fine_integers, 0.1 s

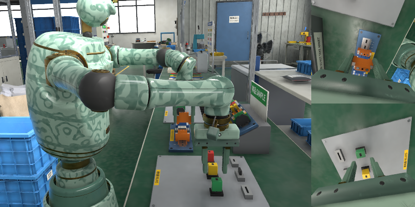R 550 -397 65, 0 0 -100, -100 1 0, 41. L 478 -75 99, 0 1 -100, -100 1 0, 55. Base. Camera 444 -1066 427, -7 96 -26, 100 7 -3
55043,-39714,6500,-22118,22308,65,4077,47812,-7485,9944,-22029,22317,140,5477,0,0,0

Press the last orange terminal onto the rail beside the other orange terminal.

55372,-41456,6427,-22129,22340,-34,4077,47307,-9407,8585,-22051,22338,30,4478,3,17,0
